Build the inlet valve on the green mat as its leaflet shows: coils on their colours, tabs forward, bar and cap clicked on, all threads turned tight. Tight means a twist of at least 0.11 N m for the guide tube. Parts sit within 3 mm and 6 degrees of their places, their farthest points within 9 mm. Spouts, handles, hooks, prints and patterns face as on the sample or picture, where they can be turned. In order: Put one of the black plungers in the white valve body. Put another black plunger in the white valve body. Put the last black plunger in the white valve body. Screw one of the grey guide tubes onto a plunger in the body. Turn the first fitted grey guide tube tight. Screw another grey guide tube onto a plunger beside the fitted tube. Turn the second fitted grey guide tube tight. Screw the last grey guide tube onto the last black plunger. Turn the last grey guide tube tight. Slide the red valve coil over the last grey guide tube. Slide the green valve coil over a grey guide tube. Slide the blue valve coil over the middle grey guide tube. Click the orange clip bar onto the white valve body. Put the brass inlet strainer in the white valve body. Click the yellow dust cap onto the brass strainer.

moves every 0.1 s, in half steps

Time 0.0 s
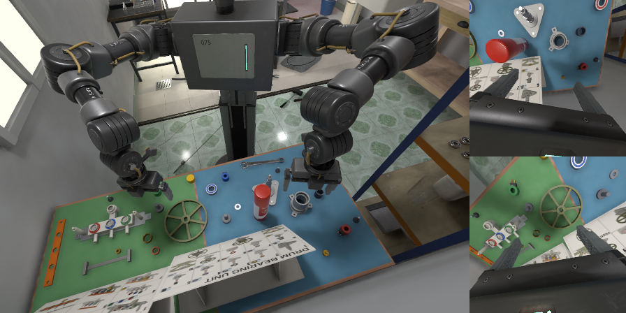C554 R423658326500600500599500488110e389571375 L544645321500600500599500488110e585558363

hold
R500496500 L500494500
R500484500e500484500 L500482500e500484500
R500466500e500466500 L500466500e500466500
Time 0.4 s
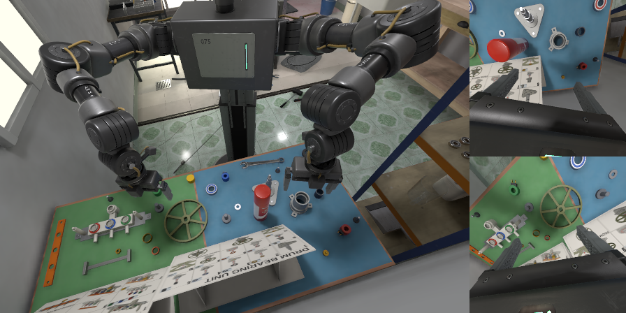C554 R423656326500600500599500488110e389570375 L544642321500600500599500488110e585557363

R501450503e500452500 L499452502e500454500
R501444503e499450502 L501444503e499450502
R499448502e499452502 L499448502e499452502
R500454500e500454500 L500454500e500454500
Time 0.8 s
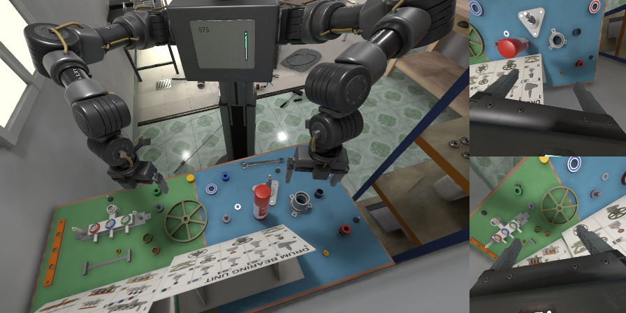C554 R423645327500600500599500488110e389560375 L544631321500600500599500488110e585547364

R500458500e500456500 L500460500e500458500
R501458498e500458500 L500458500e500458500
R500460500e500460500 L500460500e500460500
R499460502e500460500 L500460500e500460500
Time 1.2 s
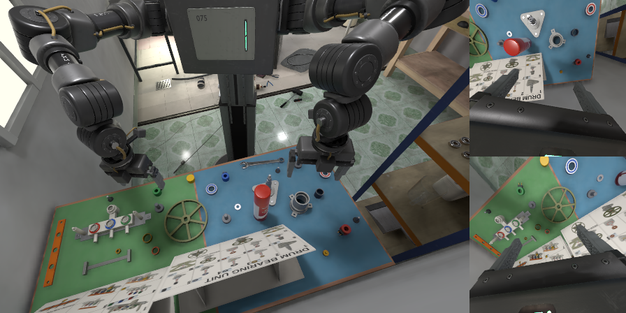C554 R423636326500600500599500488110e389551375 L544623321500600500599500488110e585538364

R499468502e498464499 L500468500e501464498
R500484500e499478497 L499482502e502478496
Le501492498
hold
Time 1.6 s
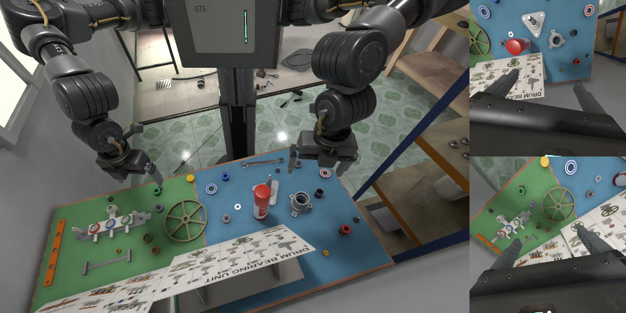C554 R423633326500600500599500488110e389546375 L544620321500600500599500488110e585533363

hold
hold
R493502505500500500460
R485510508500500500460
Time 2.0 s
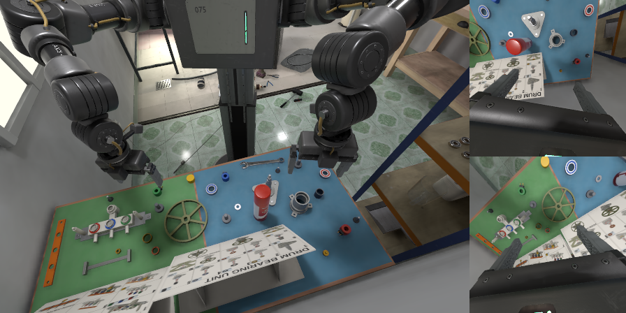C554 R422634327500600500599500488109e389546375 L544620321500600500599500488110e585534363

R468522512500500500460 L500500500
R451534515500500500460
R430548521500498500460
R415560527500498500460
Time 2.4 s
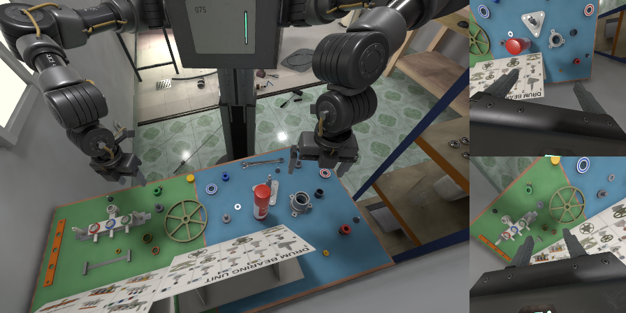C554 R411642330500600500599500489051e381550377 L544620321500600500599500488110e585534363

R405570533500500500468e431538531
R401572533e430536537
R397576535500498500500e434540539
R400578535e441542539
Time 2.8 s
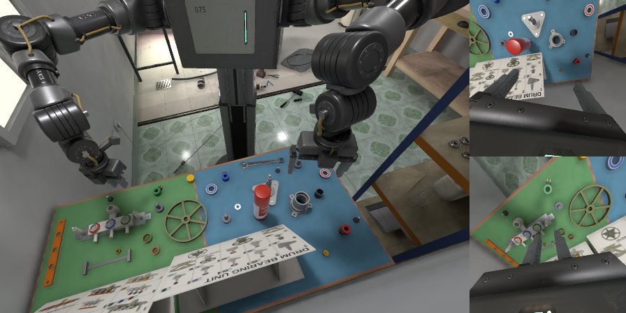C554 R390657337500600500599500489026e367558385 L544620321500600500599500488110e585534363

R400580535
R401578533
R401580533498498499500
R402582534e460558537
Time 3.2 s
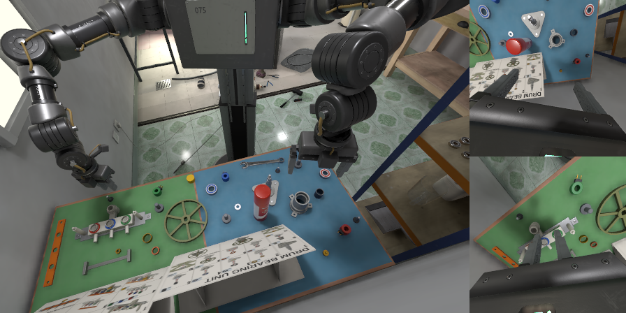C554 R369674344501600500600499490026e357569392 L544620321500600500599500488110e585534363

R403584532e470562531
R410582529499500502500
R422580526
R441570521
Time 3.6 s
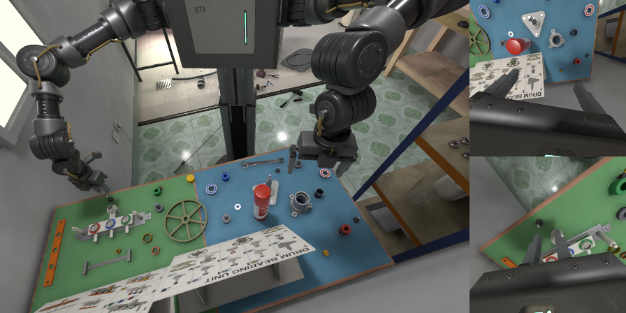C554 R352691350500600500600500491026e352581398 L544620321500600500599500488110e585534363

R462556511500498500500e505548507
R480540507e506538506
R491524504
R497512501
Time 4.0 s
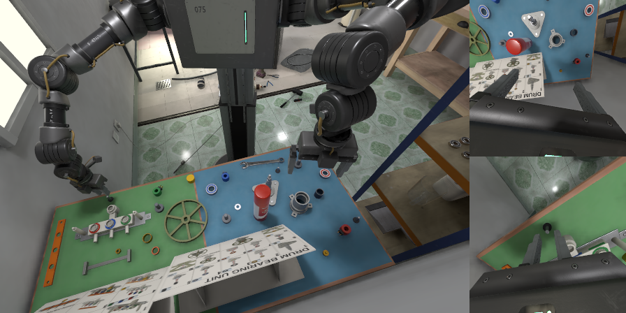C554 R347699351501600500600499491026e353589399 L544620321500600500599500488110e585534363

hold
hold
hold
hold
R500506500
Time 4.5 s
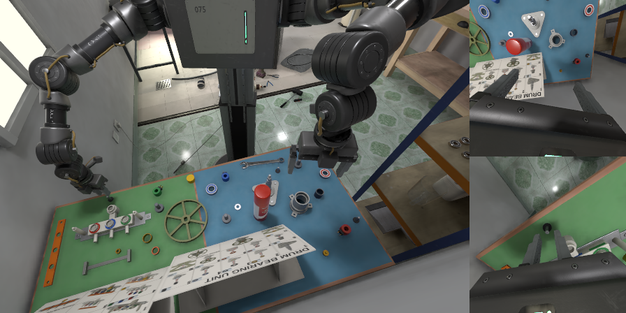C554 R347699351500600500600500491026e354589398 L544620321500600500599500488110e585534363

R500514500
R498528499
R499534497
R500532500
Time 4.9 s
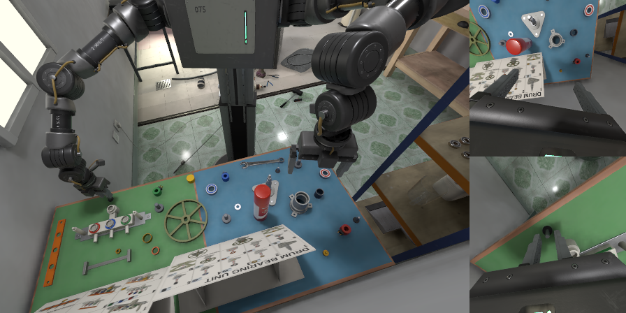C554 R347705351501600500600500491026e356594397 L544620321500600500599500488110e585534363

R498522499499500502474
R500512500
R500504500
hold
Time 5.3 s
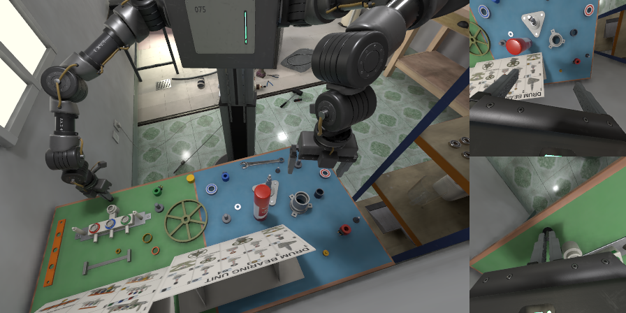C554 R347707351500600500600500492007e358596397 L544620321500600500599500488110e585534363

hold
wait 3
R500494500
R500484500
R504466497
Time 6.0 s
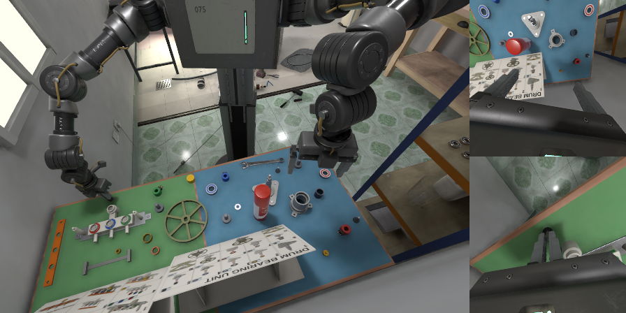C554 R347706351500600500600500492007e357595397 L544620321500600500599500488110e585534363

R512450491
R526438477
R541432461
R563440443e531462460
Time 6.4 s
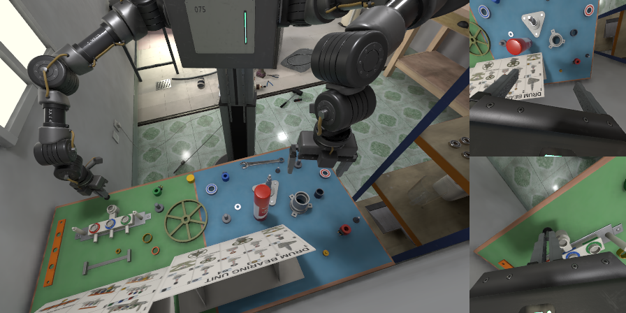C554 R352694347500600500600500491007e355587396 L544620321500600500599500488110e585534363

R578454431
R583476426
R580496427
R570516438
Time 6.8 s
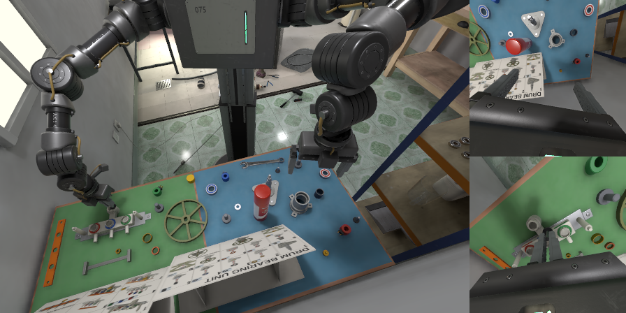C554 R368689332500600500600500492007e368585384 L544620321500600500599500488110e585534363

R553530451
R531536471
R515532485
R505520496
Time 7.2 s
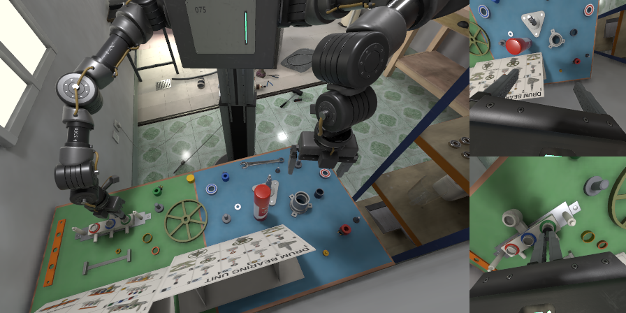C554 R376695325500600500600500491007e382593378 L544620321500600500599500488110e585534363

R502510501
hold
hold
R500500500
hold
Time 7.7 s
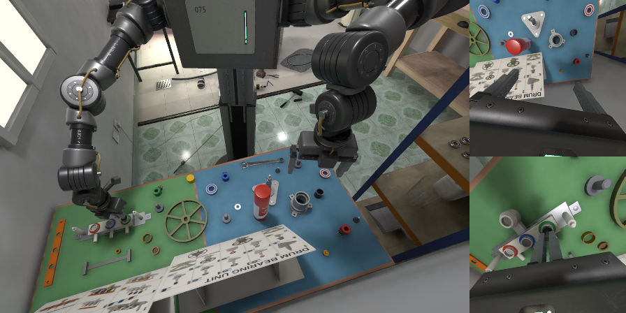C554 R376696325500600500600500491007e383594378 L544620321500600500599500488110e585534363

hold
hold
R498500499
R496502498
R498506499
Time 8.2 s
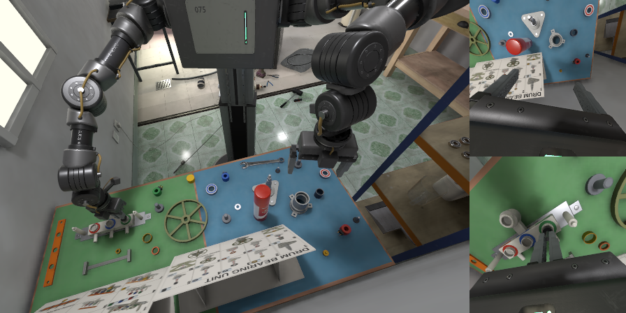C554 R376697325500600500600500491007e383595378 L544620321500600500599500488110e585534363

R500510500
R500512500
R499512502
R499512502
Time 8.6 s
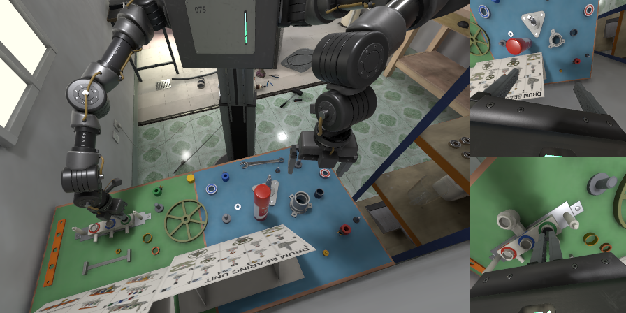C554 R376699325500600500600500492007e385597378 L544620321500600500599500488110e585534363

R500512500
R500508500
hold
hold
R500500500500502500510
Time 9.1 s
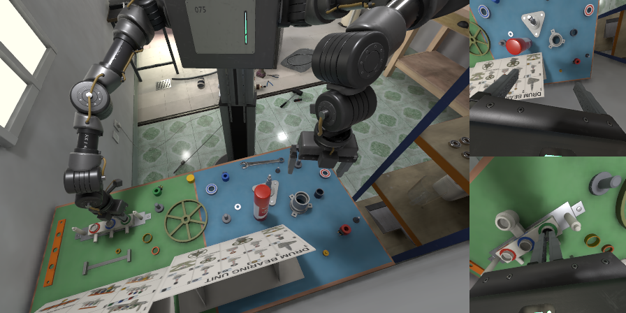C554 R376700325500600500600500492007e386598378 L544620321500600500599500488110e585534363

R500500500500502500509
hold
hold
hold
R500492500
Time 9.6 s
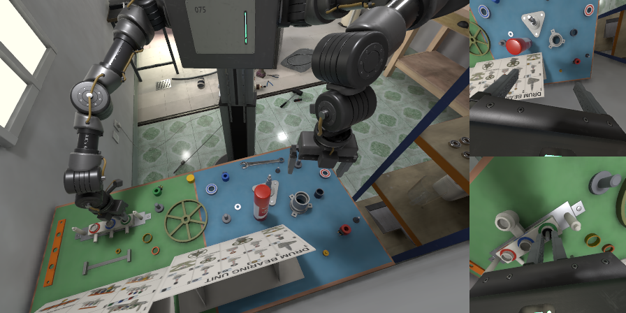C554 R376701325500600500600500491016e387599378 L544620321500600500599500488110e585534363

R499480502
R499456506
R498436517500500500510e433432514
R499414536e411414530
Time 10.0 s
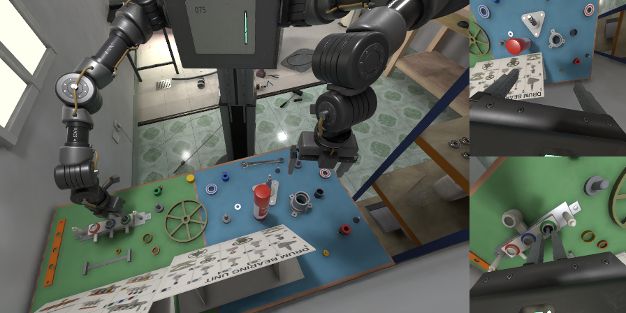C554 R376693326499600500600501491017e378590379 L544620321500600500599500488110e585534363

R499402556501498498500e404412544
R499394570501492498500e405416558
R498394580501484498500e411420564
R498400580500472500500e424426566
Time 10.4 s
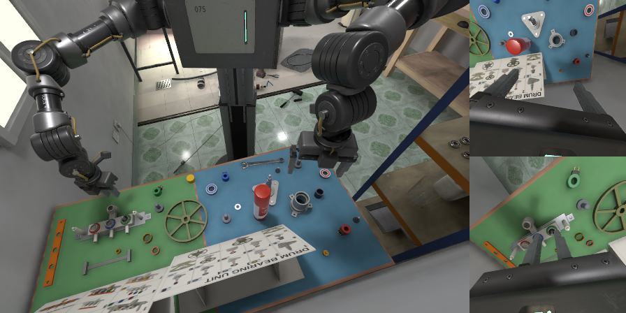C554 R375671339500600499600500496026e359572391 L544620321500600500599500488110e585534363

R499408579502462501500e439434563
R500422568503456499500e455444553
R500436559503458499500
R499452545503466499500
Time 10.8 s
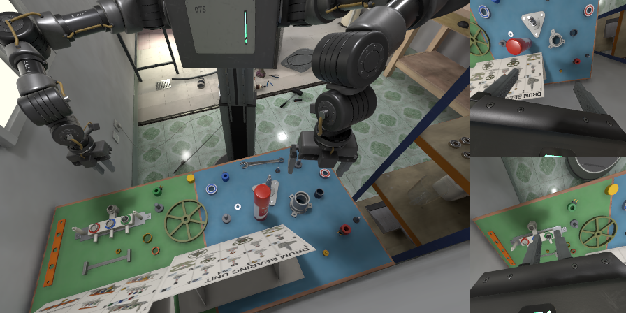C554 R375655354500600499597500525026e348561403 L544620321500600500599500488110e585534363

R498470529503474499500
R499484515503484499500
R501492507
R501498503500498500500
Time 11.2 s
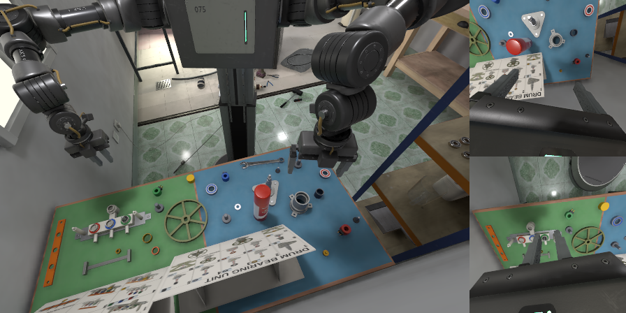C554 R375650358500600500593500537026e346558406 L544620321500600500599500488110e585534363

hold
hold
hold
B504500505
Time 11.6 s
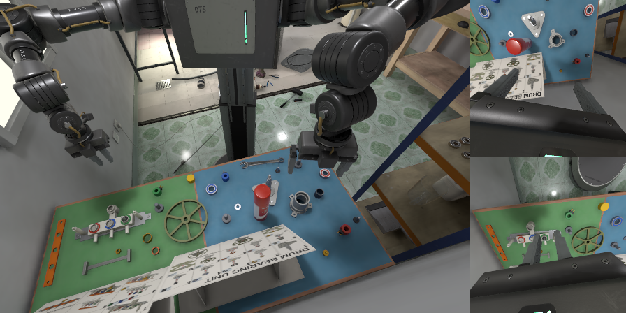C554 R375650358500600500593500537026e346558406 L544620321500600500599500488110e585534363

B515500519
B529501538
R504502488 L506506489 B538502550
B539502550
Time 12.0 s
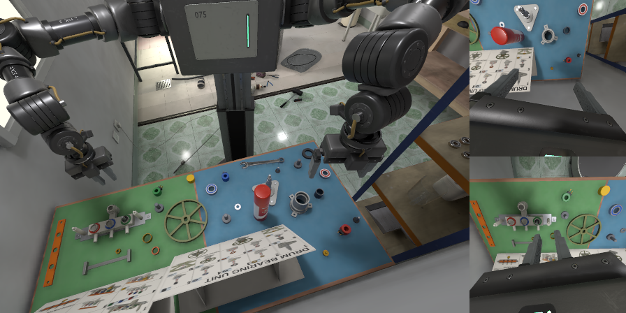C554 R387650333501600499588500548026e352558382 L559619317501600500600499499110e594533363

R508502489 B531501537
B516500519
R491494520 B504500508
L485484533 B499500508
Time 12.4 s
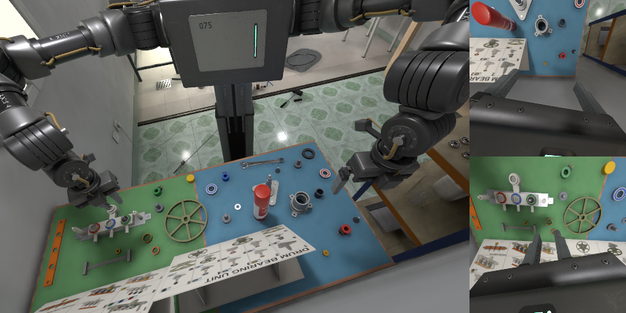C554 R395651318500600501585500552026e357558365 L568621310500600501600500505110e603533363

B499500516
B499500525
L512502507 B499500533
B500500539
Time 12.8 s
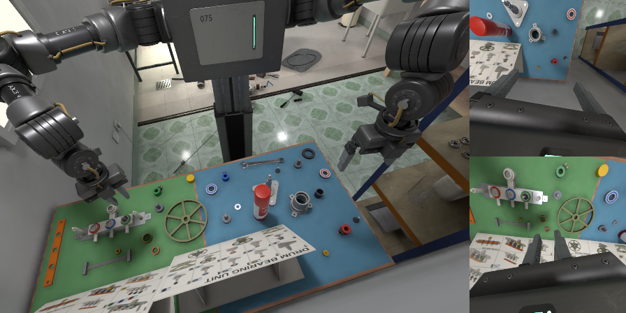C554 R405648318501600498581501559026e363558357 L578618325501600499599500513110e607533371

R509514471 B501500546
B501500552
L497498501 B500500558
B500500563
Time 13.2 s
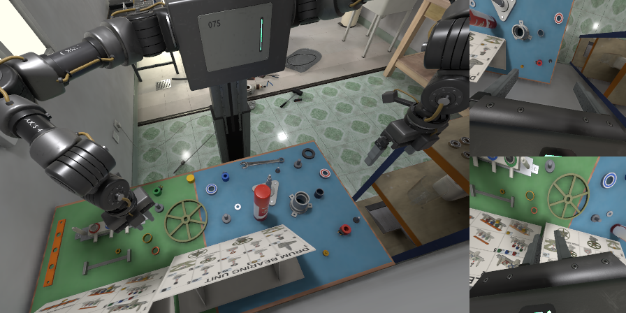C554 R428651301500600501570499571026e380558338 L598621335500600501596499528110e618534389

R501488519 B499500569
B499500573
R505502496 B500500577
B501500579
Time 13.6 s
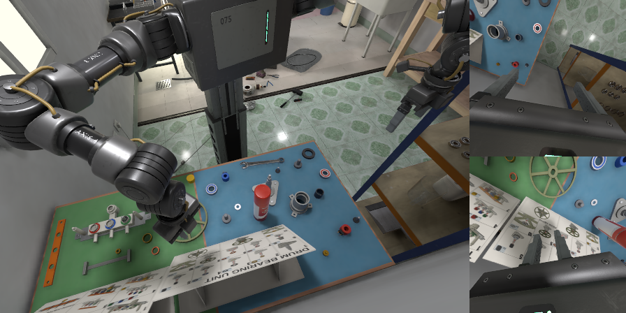C554 R463650294500600500553500585026e406558318 L621620364500600500587500549110e628534418

L499502493 B500500581
B500500583
R500494509 B500500586
B500500587
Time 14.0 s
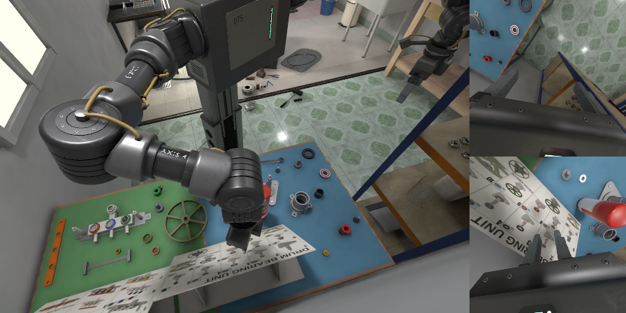C554 R503650292500600500530500595026e442558301 L638620399500600500573500569110e632534453

B500500585
R499502497 B500500584
B500500584
B500500581
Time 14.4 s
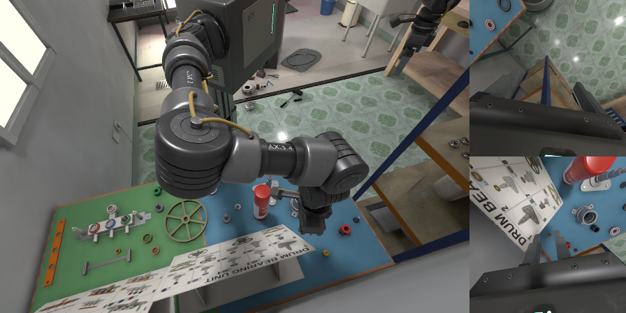C554 R542651300500600500506500600026e481558295 L647620437500600501554500584110e627534489

B500500577
B500500574
B500500569
B500500566
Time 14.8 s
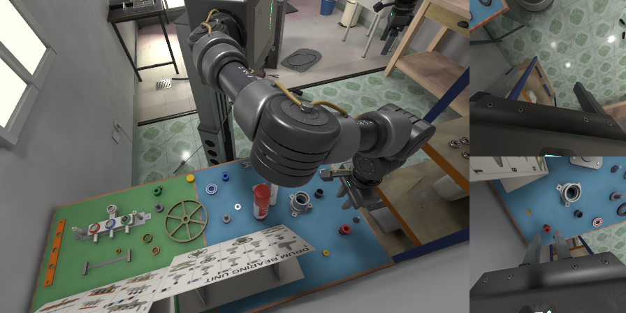C554 R573650315500600500485500599026e516558297 L646620472500600500534500594110e616534519

B500500559
R496500498 B500500553
R496500498 B500500547
L498498499 B500500541
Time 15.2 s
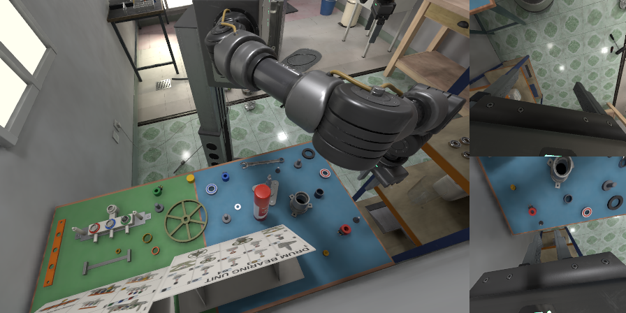C554 R592650329500600500470500595026e540558303 L641620496500600500519500598110e603534538

B500500533
R498500499 L500500496 B500500526
L500500496 B500500519
R497500496 B500500511
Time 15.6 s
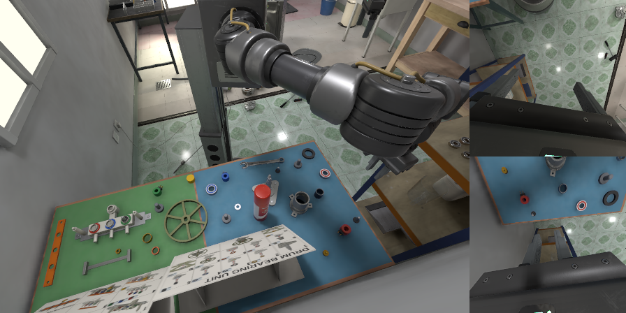C554 R601650337500600500463500593026e552558308 L637620506500600500512500599110e596534547

R497500496 L499498497
hold
hold
L500500500
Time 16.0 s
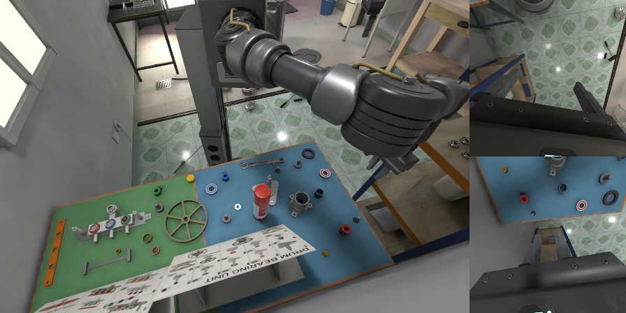C554 R601650337500600500463500593026e553558308 L637620506500600500512500599110e595534548

hold
hold
hold
hold
R500508496
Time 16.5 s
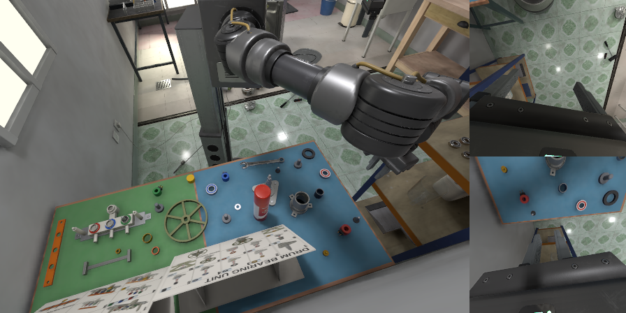C554 R601650337500600500463500593026e553558308 L637620506500600500512500599110e595534548

R502520492
R504540484500498500500
R508560477
R511586467500496500500
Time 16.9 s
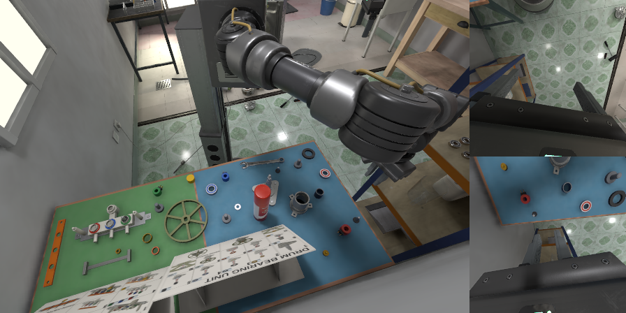C554 R602658334500600500462500592026e553563308 L637620506500600500512500599110e595534548

R515606460
R515620456500496500500e519566515
R515622456e523566521
R512614461499496497500e520566522
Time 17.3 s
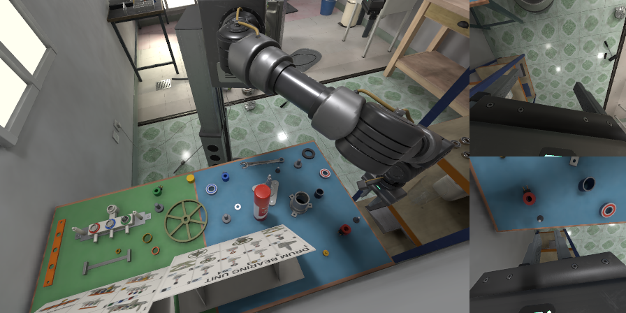C554 R605682325499600500460499592026e558576311 L637620506500600500512500599110e595534548

R510598469
R506574480498498499500
R503552490
R502530496
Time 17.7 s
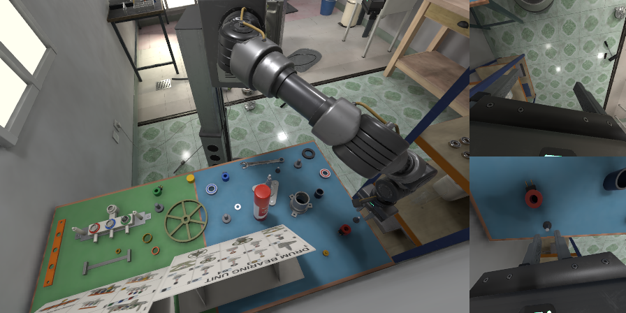C554 R606698321500600500458500591026e561587316 L637620506500600500512500599110e595534548

R501514498
R500504500
hold
hold
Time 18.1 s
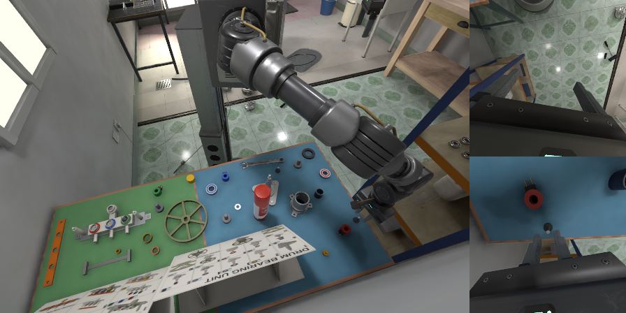C554 R606700320500600500458500591026e561588316 L637620506500600500512500599110e595534548

hold
R500506500
R500514500
R499526502
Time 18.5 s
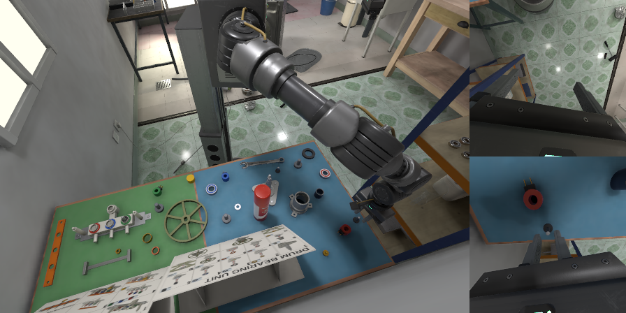C554 R606702320500600500458500591026e561589317 L637620506500600500512500599110e595534548

R499534502
R500530500
R500520500501500498474
R500510500
